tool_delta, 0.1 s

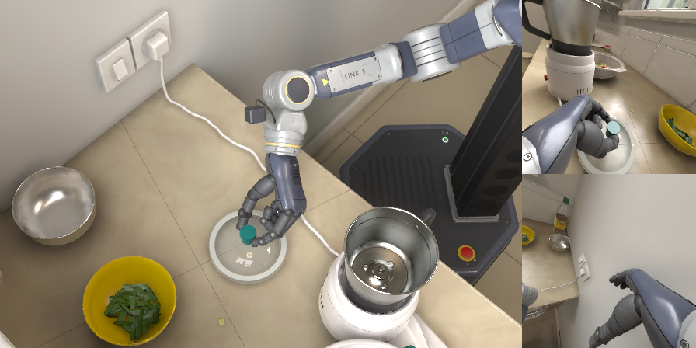R 41 648 833, 0 100 0, -100 0 -3, 96, tips 15 -12 123, 21 106 124, 4 106 125, -13 107 122, -28 104 102. L 8 1019 457, -59 64 -49, -64 0 77, 10, tips 15 -28 124, 16 -64 124, 6 -43 74, -10 -40 65, -21 -39 59. Camera 1072, 2 87 49, 100 -2 0

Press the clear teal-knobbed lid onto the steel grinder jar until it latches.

R500500500500500500500 L501500500500500500499t500498500i500501500m500499501r500500501l500500501
